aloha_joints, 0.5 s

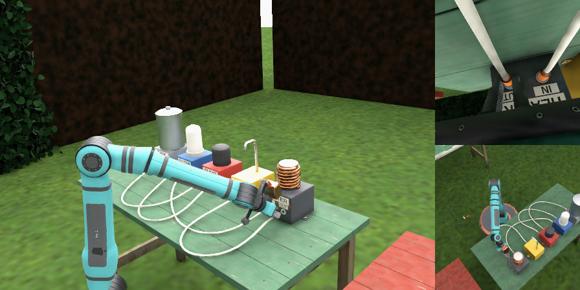R joints 50 1 115 53 36 -76, 592 -464 60, 73 -13 -67, 18 98 0, 16. Camera -646 -1195 882, 73 59 -33, 61 -79 -7
[0.867, 0.018, 2.009, 0.925, 0.625, -1.326, 0.14]

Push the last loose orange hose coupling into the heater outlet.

[0.831, 0.062, 1.962, 0.909, 0.602, -1.287, 0.00]
